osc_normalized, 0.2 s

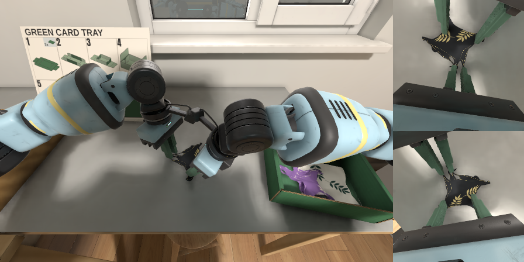R 464 -3 796, 24 38 -89, 85 -52 1, 58. L 496 73 805, -10 -12 -99, -87 49 2, 12. Base. Head 0 46. Camera 240 0 1153, 70 0 -72, 0 -100 0

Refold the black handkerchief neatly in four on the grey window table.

[0.000, 0.000, 0.000, 0.000, 0.000, 0.000, -0.05, 0.000, -0.001, 0.024, 0.000, 0.000, 0.000, 0.79, 0.000, 0.000, 0.000, 0.000, 0.000]
